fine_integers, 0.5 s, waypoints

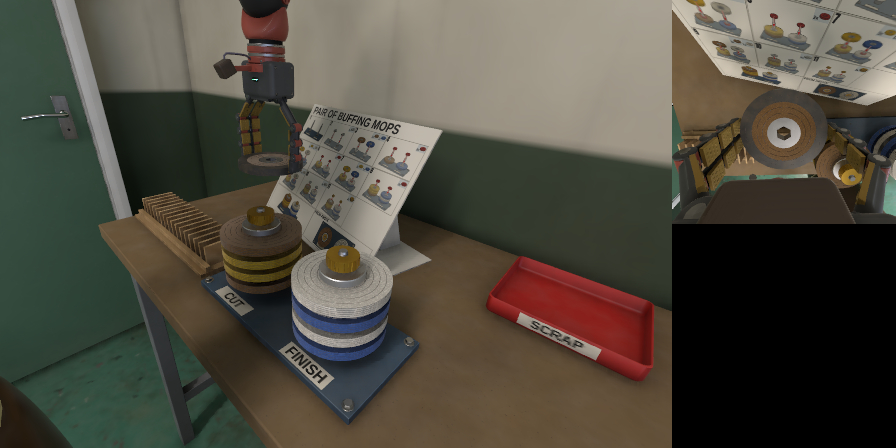R 649 -56 176, 1 1 -100, -47 -88 -1, 123. Base. Camera 87 -328 344, 87 21 -44, 25 -97 4
64877,-5629,17638,-30371,7634,-107,12316,0,0,0

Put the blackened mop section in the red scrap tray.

54701,-22525,20461,-30441,7675,10,11297,-2,1,-1
